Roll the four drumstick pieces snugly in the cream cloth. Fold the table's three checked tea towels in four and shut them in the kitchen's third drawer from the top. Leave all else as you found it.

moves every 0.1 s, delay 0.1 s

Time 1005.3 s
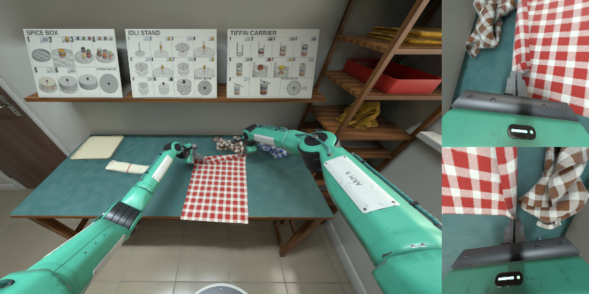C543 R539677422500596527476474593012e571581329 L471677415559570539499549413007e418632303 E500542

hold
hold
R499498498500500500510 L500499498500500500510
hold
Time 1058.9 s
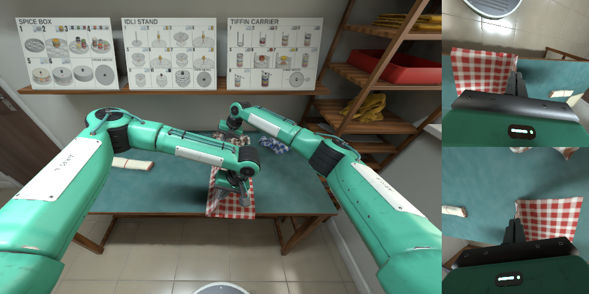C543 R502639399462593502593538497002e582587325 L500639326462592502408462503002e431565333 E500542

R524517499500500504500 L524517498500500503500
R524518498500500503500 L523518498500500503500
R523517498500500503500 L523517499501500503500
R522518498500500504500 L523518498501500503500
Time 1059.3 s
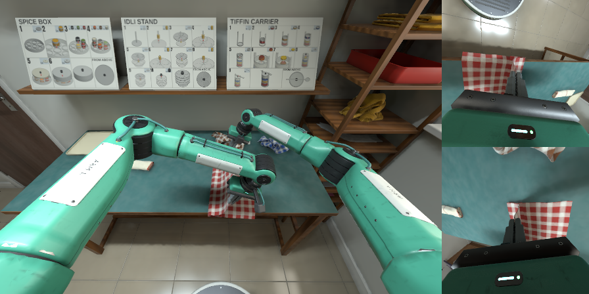C543 R513648398457590502590543497002e590592321 L511648325457590502410457503002e444570332 E500542

R523517498501500504500 L523518498500500504500
R523517498501500504500 L522518498500500503500
R518517498500500504500 L518517498
R514516499500500505500 L513516498
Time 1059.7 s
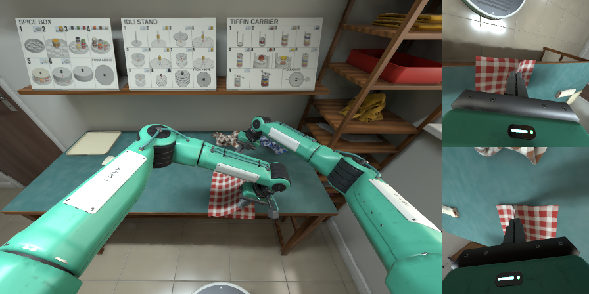C543 R522655398451587502587549497002e596598317 L519656325453588502412453503002e456576330 E500542

R511516498500500506500 L511515499
R512515498500500506500 L512515499
R512516498500500506500 L513516498500500499500
R512515498501500506500 L512516498e514509494
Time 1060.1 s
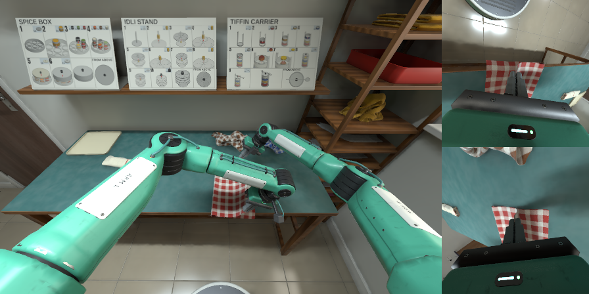C543 R527662397445583502583555497002e598603313 L524662325454589502411454503002e462581327 E500542

R511515498501500506500 L511516498
R511515498500500505500 L511515499
R509512499500500503500 L509512499
R507508499 L506508499500500499500
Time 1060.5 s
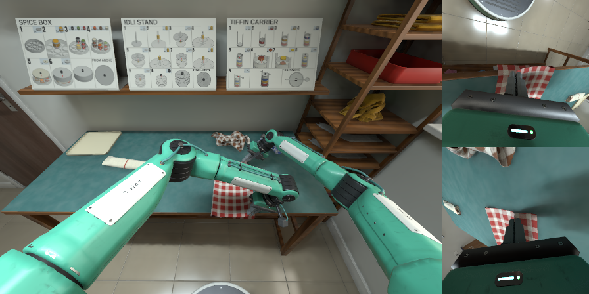C543 R532668397439579502579561497002e599608310 L529668324454589502411454503002e467585325 E500542

R505505499 L504506499
R504505499 L504505499
R502503499 L503503499
hold
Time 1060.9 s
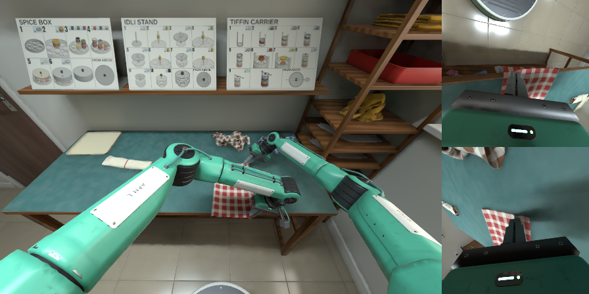C543 R534671397439579502579561497002e599609310 L531671324455589502411455503002e469587323 E500542

hold
L498499499
hold
hold
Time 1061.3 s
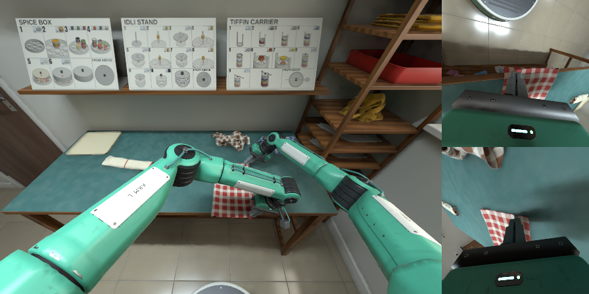C543 R534671397439579502579561497002e599609310 L531671324455589502411455503002e469587323 E500542

hold
R493488499500500495500e498489507 L493488499500500499500
R487477499500500490500e497480512 L487477499500500497500
R484470500500500487500e494476515 L483472500500500496500
R484472499500500487500 L483473500500500496500
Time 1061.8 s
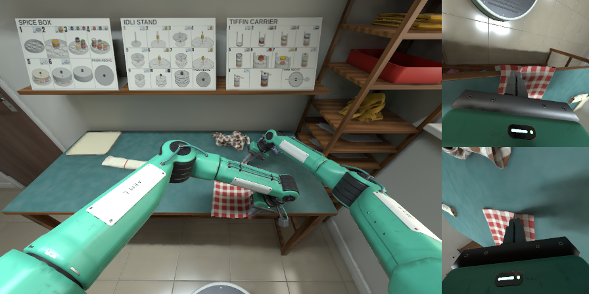C543 R530665397446584502584554497002e599602313 L527665324458591502410458503002e462582327 E500542

R484472499500500487500 L485473500500500496500
R484472499499500488500 L485472499500500496500
R481472499499500491500 L482473499500500496500e473481508
R479473500500500494500 L478473500500500496500
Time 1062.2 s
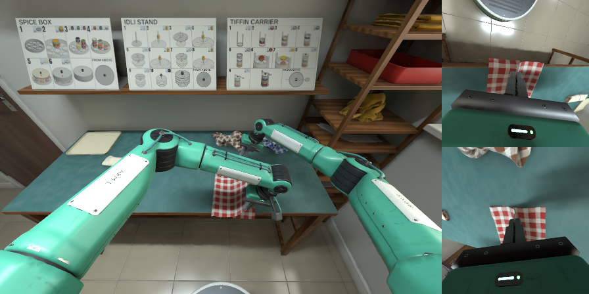C543 R524654398462593502592538497002e595594319 L521654325463593502407463503002e451575331 E500542

R477473500500500495500 L477472500500500497500
R477472500500500496500e480481512 L477472500499500497500
R477472499500500496500 L477473500499500496500
R478472499500500496500 L477473500500500496500
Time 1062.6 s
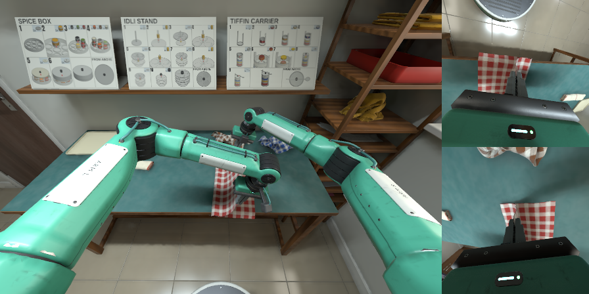C543 R514641398469595501595531497002e588586324 L511641325470595501405470504002e437568333 E500542

R477473499500500496500 L477473499500500496500
R476473500500500496500 L477473499500499496500
R474476500 L474477500
R471480499500500500500 L472480500500500501500
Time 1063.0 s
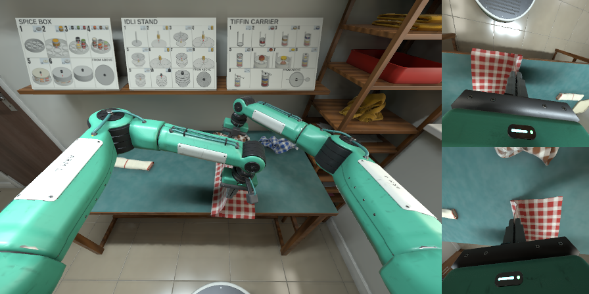C543 R505631399474596501596526497002e579580328 L503631326474597501403474503002e424562332 E500542

R471482499500500502500 L470483499
R471482499 L470483500500500503500
R471482500501500502500 L470482500e475487494
R470481499 L471482499500500502500e475485493
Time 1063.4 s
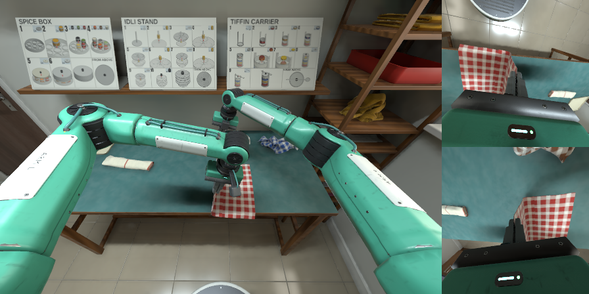C543 R493624399472596501596528497002e570577330 L490624326472596501404472503002e413557330 E500542

R471481499500500502500 L471482499500500502500
R470483499500500502500 L470484500500500503500
R470487500500500503500 L470487501500500503500e476485490
R469492500501500504500e473494499 L470493500500500504500e480477489
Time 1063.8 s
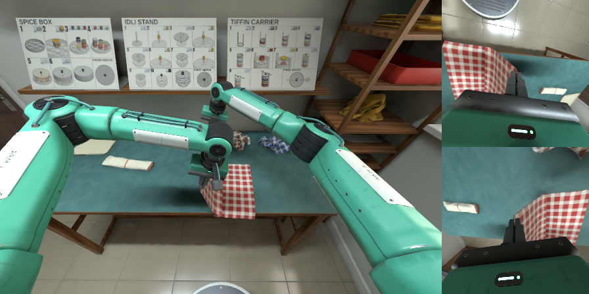C543 R481617400469595501595531497002e559573331 L478618327469595502405469503002e402551327 E500542

R469495500501499505500e472495499 L470494499500499505500e482481490
R469495499500499505500 L470494499500499505500e481490490
R469496499500500505500 L470496500500499505500e480496490
R471495499501500505500 L471496500500500505500e484491490
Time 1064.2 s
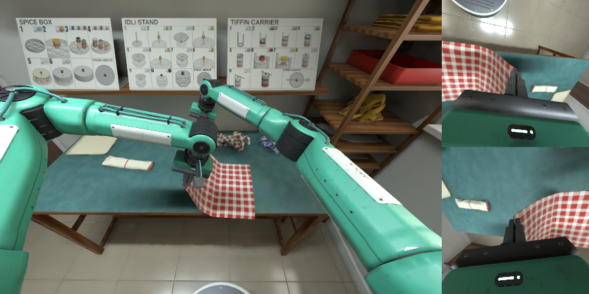C543 R467615400463593501593537498002e548572330 L465615327463593501407463502002e393545322 E500542

R482496499 L482497499e490489493
hold
hold
hold
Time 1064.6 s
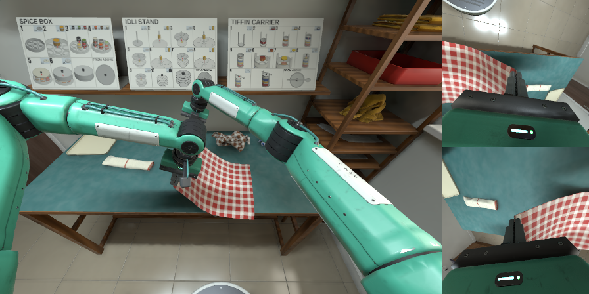C543 R461615400460592502591540498002e545571330 L459615327460592501408460503002e391542321 E500542

hold
R500498498
R501498497
L502498499
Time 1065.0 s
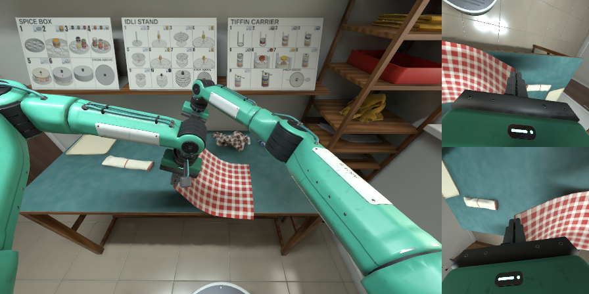C543 R461615400460592501591540498002e545571330 L459615327460592501408460503002e391542320 E500542

L503498499
hold
hold
hold
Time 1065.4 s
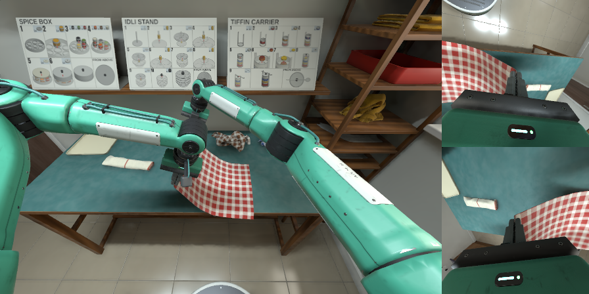C543 R461615400460592501591540498002e545571330 L459615327460592501408460503002e391542321 E500542

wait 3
R510507498500500498500 L510508498500500499500
R519516498500500496500 L518516498500500497500
R524521499500500496500 L523520499500500495500
R524521499500500496500 L523520500500500495500
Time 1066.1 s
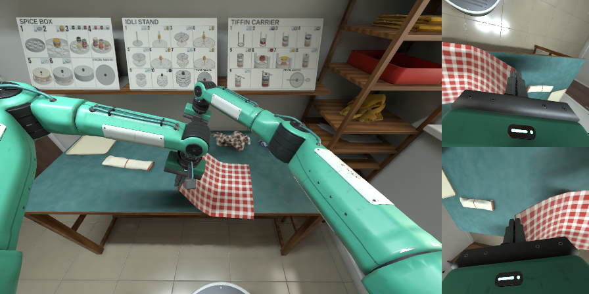C543 R466619400463593501593537498002e550574330 L464619327463593501407463503002e395546323 E500542

R522520498500500495500 L522520499500500495500
R522519498500500495500 L522519498501500496500
R525516498500500498500 L525516498
R529512498500500502500 L529513498500500501500
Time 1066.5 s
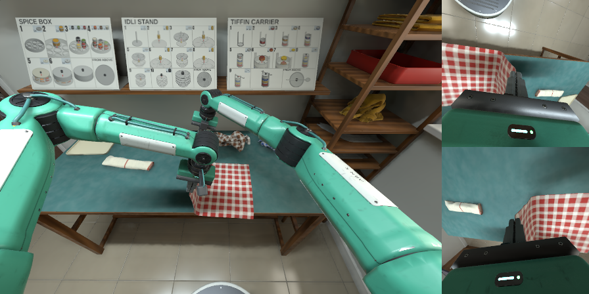C543 R475628400469595501595531498002e557579330 L473628327468595502405468503002e402552327 E500542

R532510498500501504500e532510499 L531511498500500503500
R532510498500501504500 L531511498500500504500
R531510497500500503500 L529511498500500504500e538507509
R530511497499500503500 L528511498500501503500e538507507
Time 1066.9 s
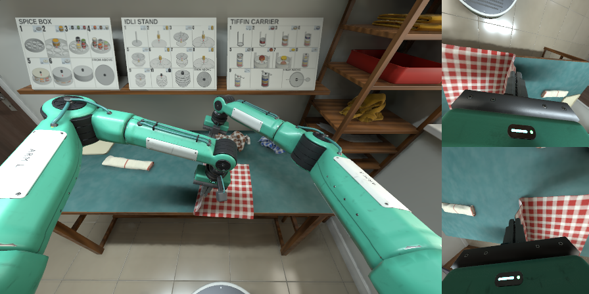C543 R487633399464593502593536497002e571583328 L485633326464593501407464503002e418555331 E500542

R529510498500500504500 L529511498501501503500
R529511498500500504500 L529512498501500503500
R528514498500500504500 L527514498500500504500
R525516498500500503500 L524516499500501503500
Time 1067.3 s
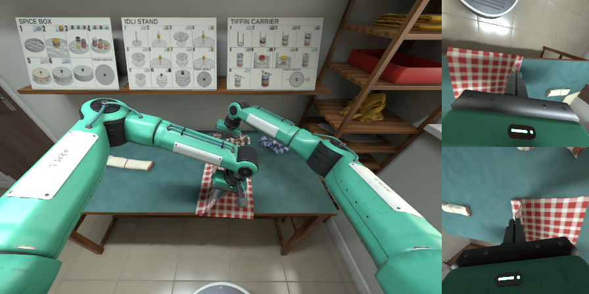C543 R500638399459591502591541497002e582589325 L497638326459591502409459503002e433559333 E500542

R523517498500500503500 L522517499500501503500
R522517498500500503500 L522518498500500503500
R524518498500500504500 L522518498501500503500
R524518498500501504500 L523518498501500503500
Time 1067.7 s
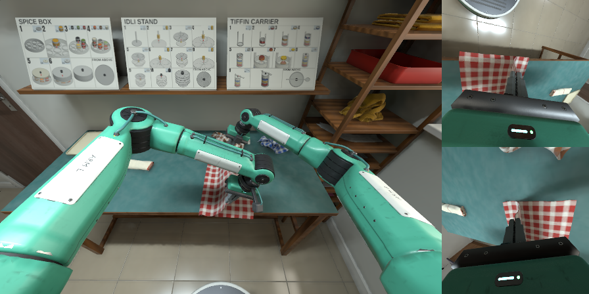C543 R510645398455589502589545497002e590594321 L507646325455589502411455504002e446566332 E500542

R524517498500501504500e514509491 L522517498500500504500e533512495
R522517498500500503500 L521518498500501503500
R519516498501500504500 L518517499
R514516498501500504500 L514516498
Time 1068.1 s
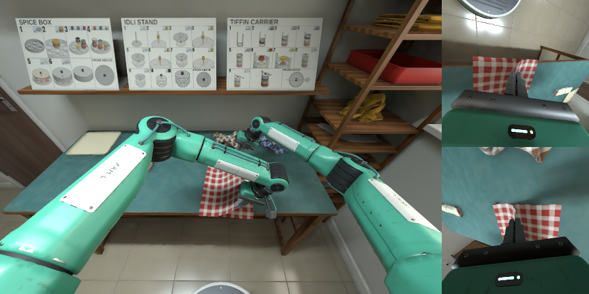C543 R520654398450587502587550496002e596599316 L516654325450587502413450504002e458571330 E500542

R512515498500500504500 L512514499501500498500
R512515499500501505500 L512515498500500497500
R512515499500501505500 L512515498
R512515498500500505500 L512516498500501498500
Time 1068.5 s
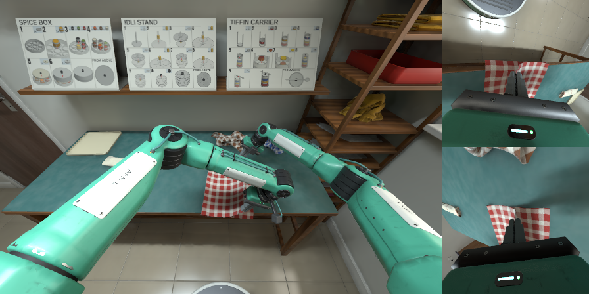C543 R526661397444583503583556496002e599604313 L522661325453588502412453504002e463577328 E500542

R512514498501500505500 L512515499
R512515498501500504500 L511515498500500498500
R509511498 L509512498
R507509498500500501500 L506509499
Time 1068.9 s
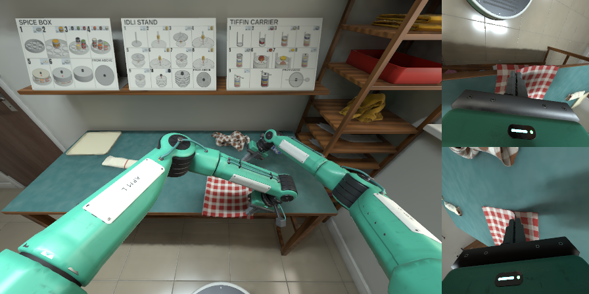C543 R531667397439579503579561496002e600608310 L527668324454589502411454505002e467581325 E500542

R505507499 L505507498
R505506498 L505506498
R502503498 L503504499
hold
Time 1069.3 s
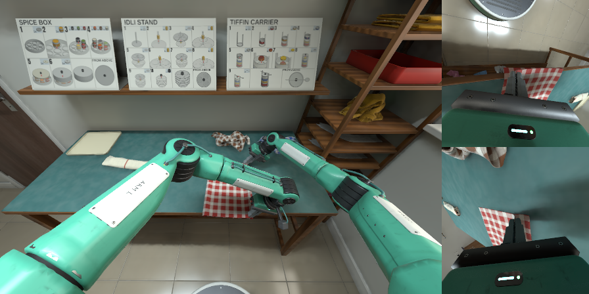C543 R533671397439579503579562496002e600609309 L530671324455589502411455505002e469584324 E500542

R499499499
hold
hold
hold
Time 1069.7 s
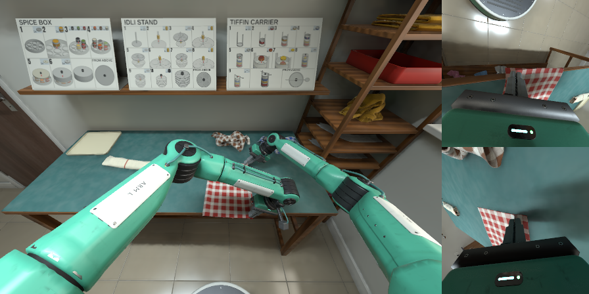C543 R533671397439579503579562496002e600609309 L530671324455589502411455505002e469584324 E500542

hold
R499499500 L498498499
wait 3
R499499498500500500514 L499500499500500500514
hold
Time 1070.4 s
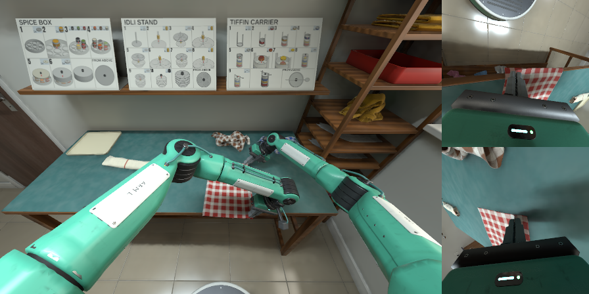C543 R533671397439579503579562496002e600609309 L530671324455589502411455505003e469584324 E500542

R499499499
hold
R499498499
hold
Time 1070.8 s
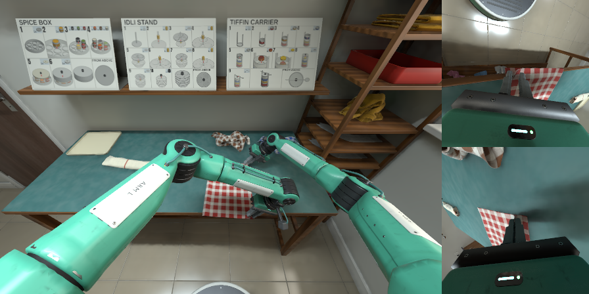C543 R533671397439579503579562496016e600609309 L530671324455589502411455505016e469584324 E500542

hold
hold
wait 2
R506495499500500496503 L504494499501500497503e502496501
R513491499500500492506 L509489499500499495506e500492502
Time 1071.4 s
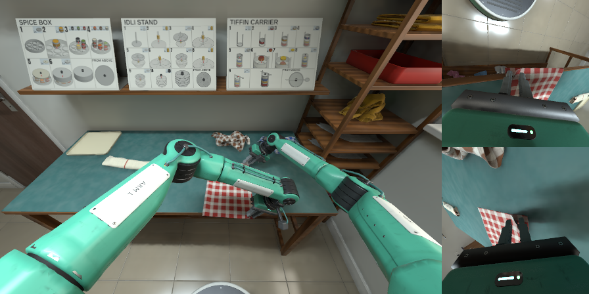C543 R534671397440580503580560496016e600609309 L530671324456590503410456504016e469583324 E500542

R516489499500499490500 L511487500500499494500
R515488498500499490509e505484506 L510487499500499494509
R514482495499502489500e510481504 L507482495500502492500
R512474493499505489511e514480502 L505477492499505490511
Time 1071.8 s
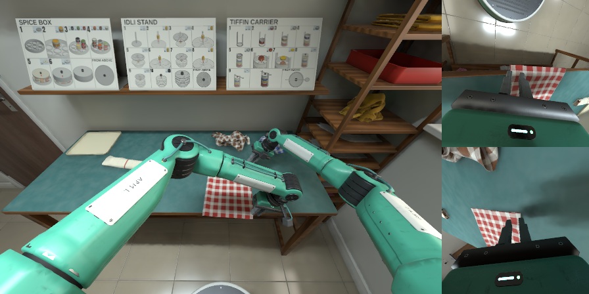C543 R541666396453588503588548495025e605602310 L535665323465594502407465505025e467579326 E500542

R510471490499506488500 L504474490499507489500
R511470490499506488503 L504474490499507489503
R511470491498507488500 L504474490499507489500
R510473492498507489500 L504476490499506489500
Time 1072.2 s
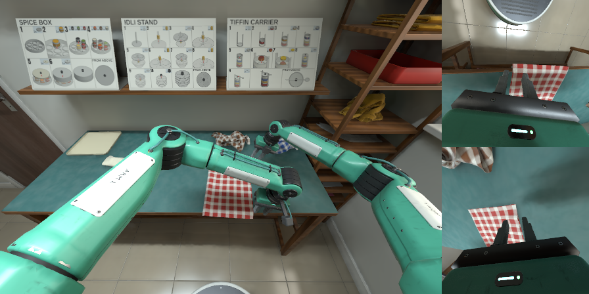C543 R546652393471596505594530485030e611593311 L537653319483598503403482516030e459574329 E500542

R506483495499504493500 L502485494499504493500
R501493497 L500494498
hold
hold
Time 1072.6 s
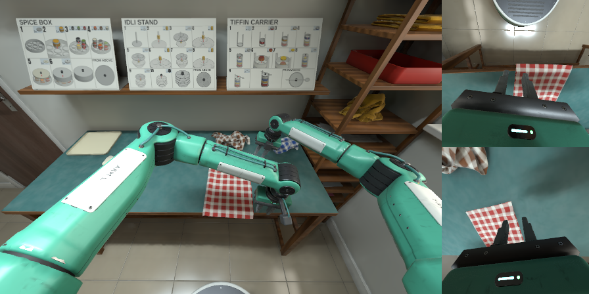C543 R548649392475597505595526482030e613590311 L538650318487599503403486518030e456572330 E500542

R499499499
hold
R498498493501503499503 L495500498502503500503
R497497482503509497500 L487500497505510500500
R496497474505514496503 L481500496508515500500
